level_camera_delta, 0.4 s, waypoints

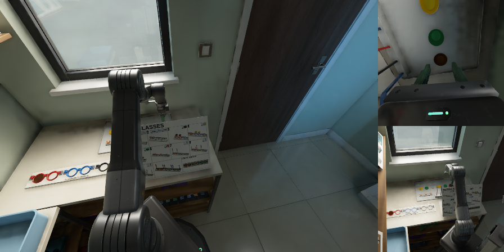R -175 702 765, 0 100 0, -11 0 99, 54. Base. Head -46 45. Camera 777, 0 71 70, 100 0 0

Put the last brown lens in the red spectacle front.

R503545500 B500500500
